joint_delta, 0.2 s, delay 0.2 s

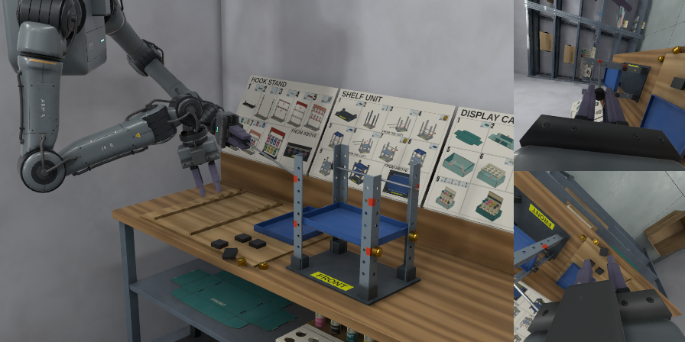R joints -10 10 -23 124 -1 -97 112, 375 -138 226, 25 1 -97, -97 -6 -25, 30. L joints 21 56 -65 108 6 12 135, 459 92 289, 54 -83 -15, -10 11 -99, 19. Torso joints 681. Base. Camera 487 -1771 754, 0 96 -28, 100 -1 -1

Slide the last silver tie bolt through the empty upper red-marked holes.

R500500501500500500499500 L512401497433504482465482 B500500500
